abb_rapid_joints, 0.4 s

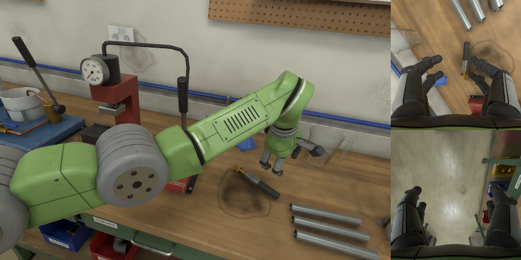R joints -30 75 2 39 114 155 53, 627 114 1061, 0 0 -100, 0 100 0, 126, tips 18 -74 147, 18 74 147, -18 74 147, -18 -74 147. L joints 41 56 24 32 141 101 162, 609 701 1037, 26 41 -87, -49 -72 -49, 52, tips 18 34 147, 18 -34 147, -18 -34 147, -18 34 147. Torso joints 679. Camera 458 204 1379, -18 84 -51, 96 26 8
T_ROB_R: MoveAbsJ [-29.6,74.7,1.7,39.2,113.6,155.3,53.3], vmax, fine, tool0;
T_ROB_R: g_MoveTo 126.1;
T_ROB_R: Set_thumb [18.4,-73.8,146.7];
T_ROB_R: Set_index [18.4,73.6,146.7];
T_ROB_R: Set_middle [-18.4,73.6,146.7];
T_ROB_R: Set_ring [-18.4,-73.6,146.7];
T_ROB_L: MoveAbsJ [40.9,56.1,24.1,32.1,140.6,101.3,162.5], vmax, fine, tool0;
T_ROB_L: g_MoveTo 51.9;
T_ROB_L: Set_thumb [18.4,33.9,146.7];
T_ROB_L: Set_index [18.4,-34.0,146.7];
T_ROB_L: Set_middle [-18.4,-34.0,146.7];
T_ROB_L: Set_ring [-18.4,34.0,146.7];
Set_torso [678.5];

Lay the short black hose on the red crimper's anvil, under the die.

T_ROB_R: MoveAbsJ [-29.6,76.3,0.8,38.7,113.4,155.6,53.1], vmax, fine, tool0;
T_ROB_L: MoveAbsJ [40.9,56.4,24.9,31.5,140.3,101.9,162.1], vmax, fine, tool0;
T_ROB_L: g_MoveTo 52.3;
T_ROB_L: Set_thumb [18.4,33.7,146.1];
T_ROB_L: Set_index [18.4,-34.2,146.9];
T_ROB_L: Set_middle [-18.4,-34.1,146.9];
T_ROB_L: Set_ring [-18.4,34.1,146.9];
Set_torso [637.1];
